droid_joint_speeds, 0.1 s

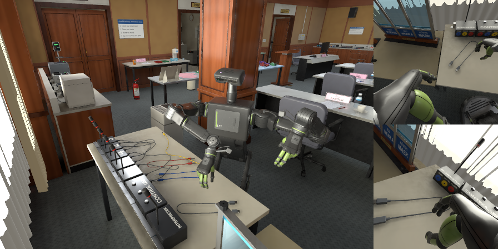R joints 105 10 -114 99 -119 69 -65, 513 34 894, 3 15 -99, 98 -22 0, 44, tips 15 17 124, 24 76 125, 6 76 125, -10 41 66, -21 39 60. L joints 72 77 -36 106 -78 102 -137, 379 345 1078, -33 -36 -87, -93 -1 36, 96, tips 15 12 123, 23 -106 124, 6 -106 125, -10 -40 66, -21 -39 60. Torso joints 364. Base. Camera 1397 326 1642, -83 -39 -40, -43 90 0

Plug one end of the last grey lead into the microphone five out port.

[-0.24, -0.32, 0.08, -0.55, 0.07, -0.90, -1.25, 0.54, 0.000, 0.000, 0.000, 0.000, 0.000, 0.000, 0.000, 0.000, 0.000, 0.000, 0.000, 0.000, 0.000, 0.000, 0.000, 0.00, 0.00, 0.00, 0.00, 0.00, 0.00, 0.00, 0.00, 0.000, 0.000, 0.000, 0.000, 0.000, 0.000, 0.000, 0.000, 0.000, 0.000, 0.000, 0.000, 0.000, 0.000, 0.000, 0.000, 0.000, 0.000, 0.00]
